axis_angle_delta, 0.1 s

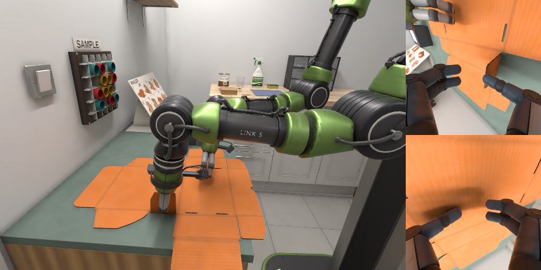R 538 -45 834, 17 40 -90, -7 92 40, 38, tips 0 -28 128, 12 28 130, -12 28 130. L 626 107 911, 10 -67 -74, 10 74 -66, 34, tips 0 24 127, 12 -27 130, -12 -27 130. Base. Camera 547 570 1240, -1 -93 -38, -100 -1 3

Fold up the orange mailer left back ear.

right position: -0.1 0.0 -1.3; rotation: 0.92 0.31 0.24 1.2; gripper: 5.9; thumb: 0.0 -2.1 0.7; index: 0.0 0.0 0.0; middle: 0.0 0.0 0.0
left position: -0.1 -2.9 -1.8; rotation: 0.98 0.03 0.20 5.1; gripper: 4.1; thumb: 0.0 0.7 0.3; index: 0.0 0.0 0.0; middle: 0.0 0.0 0.0
base: 0.0 0.0 0.0
